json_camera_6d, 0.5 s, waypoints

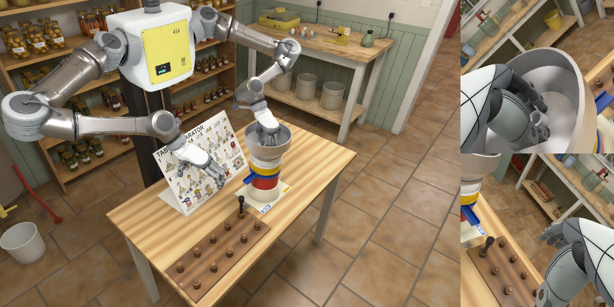R -96 82 999, 1 78 63, 95 19 -25, 104, tips 8 -21 127, 25 124 128, 7 125 128, -11 126 124. L 143 -29 1181, 5 78 62, -60 -47 65, 22, tips 15 -30 134, 27 -65 135, 6 -70 135, -11 -47 60. Base. Camera 971, -1 -78 -63
{"right": {"position": [-0.096, 0.082, 0.999], "rotation": [0.317, -0.600, 0.734, 0.948, 0.193, -0.252], "gripper": 0.104, "thumb": [0.008, -0.021, 0.127], "index": [0.025, 0.124, 0.128], "middle": [0.007, 0.125, 0.128], "ring": [-0.011, 0.126, 0.124]}, "left": {"position": [0.143, -0.029, 1.181], "rotation": [-0.800, 0.403, -0.445, -0.598, -0.471, 0.648], "gripper": 0.022, "thumb": [0.015, -0.030, 0.134], "index": [0.027, -0.065, 0.135], "middle": [0.006, -0.070, 0.135], "ring": [-0.011, -0.047, 0.060]}, "base": [0.000, 0.000, 0.000]}

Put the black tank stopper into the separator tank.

{"right": {"position": [-0.096, 0.082, 0.999], "rotation": [0.320, -0.601, 0.732, 0.947, 0.195, -0.254], "gripper": 0.104, "thumb": [0.007, -0.022, 0.126], "index": [0.025, 0.125, 0.127], "middle": [0.007, 0.124, 0.128], "ring": [-0.011, 0.126, 0.124]}, "left": {"position": [0.143, -0.030, 1.183], "rotation": [-0.800, 0.403, -0.445, -0.598, -0.471, 0.648], "gripper": 0.032, "thumb": [0.014, -0.027, 0.134], "index": [0.026, -0.075, 0.135], "middle": [0.006, -0.075, 0.135], "ring": [-0.011, -0.044, 0.070]}, "base": [0.000, 0.000, 0.000]}
